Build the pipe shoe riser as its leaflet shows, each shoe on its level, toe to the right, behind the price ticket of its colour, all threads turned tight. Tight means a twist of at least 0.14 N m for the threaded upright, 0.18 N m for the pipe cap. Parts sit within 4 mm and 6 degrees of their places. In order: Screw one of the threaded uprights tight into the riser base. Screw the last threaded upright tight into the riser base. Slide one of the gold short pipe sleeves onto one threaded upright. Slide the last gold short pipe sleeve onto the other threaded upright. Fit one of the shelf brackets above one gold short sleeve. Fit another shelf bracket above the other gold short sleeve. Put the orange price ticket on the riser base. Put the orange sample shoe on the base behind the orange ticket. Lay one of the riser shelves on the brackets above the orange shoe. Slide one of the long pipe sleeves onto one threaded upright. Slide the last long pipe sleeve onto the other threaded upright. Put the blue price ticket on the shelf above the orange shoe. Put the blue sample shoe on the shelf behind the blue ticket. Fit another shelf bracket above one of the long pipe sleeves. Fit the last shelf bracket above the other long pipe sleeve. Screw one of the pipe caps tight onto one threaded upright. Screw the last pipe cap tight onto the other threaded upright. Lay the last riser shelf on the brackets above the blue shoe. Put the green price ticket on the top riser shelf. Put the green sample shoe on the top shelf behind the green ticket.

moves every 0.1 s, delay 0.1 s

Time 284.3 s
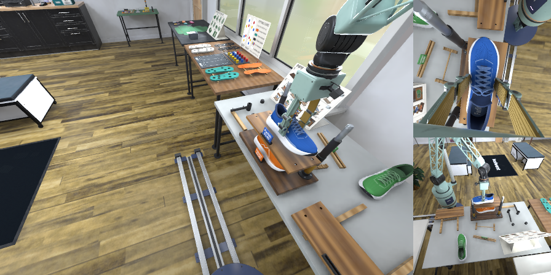C547 R590609370502600497405501469077e567449281 E537548

R495503519
R497502513
R499500506
R500500502
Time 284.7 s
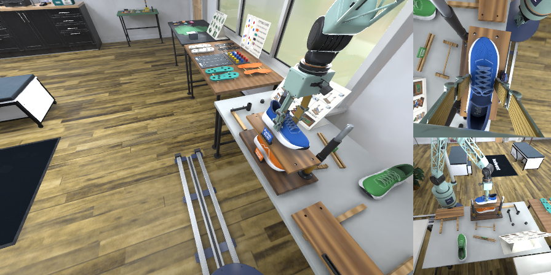C547 R588610377502600499405501470077e566452287 E537548

hold
hold
hold
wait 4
R500504500501500500500
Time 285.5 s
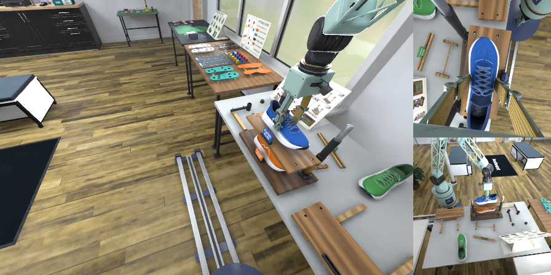C547 R588610377502600499405501470077e566452287 E537548

R500510500
R500512499
R500511498
R500508498
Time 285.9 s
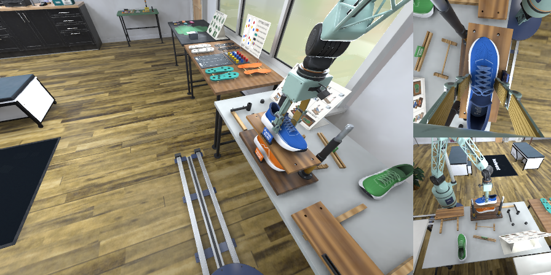C547 R588614377502600500405501470077e567453289 E537548

R500506500
R500502500
hold
R500500500500500501500
